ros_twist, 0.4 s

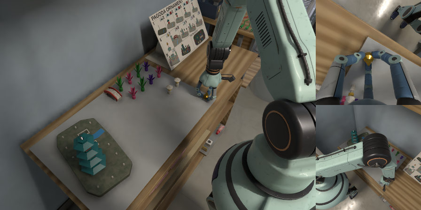R 322 -322 784, 1 0 -100, 1 100 0, 22, tips 0 -18 147, 17 10 147, -17 9 147. Base. Camera 73 374 1516, 40 -52 -75, -79 -61 0

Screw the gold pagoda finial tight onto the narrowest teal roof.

twist: {linear: {x: 0.000, y: 0.000, z: 0.000}, angular: {x: 0.00, y: 0.00, z: 0.00}}
gripper: {position: 0.004}
thumb: {thumb_x: 0.000, thumb_y: 0.027, thumb_z: -0.016}
index: {index_x: -0.037, index_y: -0.022, index_z: -0.024}
middle: {middle_x: 0.034, middle_y: -0.020, middle_z: -0.024}
cmd_vel: {linear: {x: 0.000, y: 0.000}, angular: {z: 0.000}}
